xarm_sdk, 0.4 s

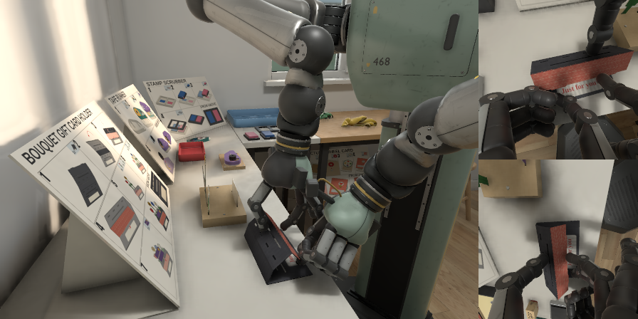R 442 -78 56, 14 -7 -99, -89 43 -16, 26, tips 0 -24 144, 23 96 135, 0 19 145, -23 96 135. L 443 -8 19, 42 -42 -81, -71 -71 0, 0, tips 0 0 145, 23 -11 108, 0 -12 108, -23 -11 108. Base. Camera 788 216 355, -61 -71 -35, -75 66 -1
right.set_servo_cartesian([441.9, -78.0, 55.7, -170.8, -0.1, -116.0])
right.set_gripper_position(172)
right.move_thumb(0.0, -24.3, 144.2)
right.move_index(23.0, 95.7, 134.5)
right.move_middle(0.0, 19.0, 145.0)
right.move_ring(-23.0, 95.7, 134.5)
left.set_servo_cartesian([442.8, -8.0, 18.7, 180.0, -36.2, -44.9])
left.set_gripper_position(0)
left.move_thumb(0.0, -0.2, 144.5)
left.move_index(23.0, -11.2, 108.5)
left.move_middle(0.0, -11.5, 107.9)
left.move_ring(-23.0, -11.2, 108.4)
base.move(0.0, 0.0, 0.0)

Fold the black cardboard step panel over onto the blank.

right.set_servo_cartesian([444.8, -78.4, 57.0, -170.9, -0.1, -116.1])
right.set_gripper_position(97)
right.move_thumb(0.0, -18.2, 143.2)
right.move_index(23.0, 95.4, 134.7)
right.move_middle(0.0, 13.9, 143.8)
right.move_ring(-23.0, 95.4, 134.7)
left.set_servo_cartesian([444.0, -6.5, 12.8, 180.1, -35.8, -44.9])
left.move_thumb(0.0, 2.8, 147.5)
left.move_index(23.0, -11.3, 108.6)
left.move_middle(0.0, -11.4, 107.7)
left.move_ring(-23.0, -11.3, 108.6)
base.move(-0.1, 0.0, 0.0)
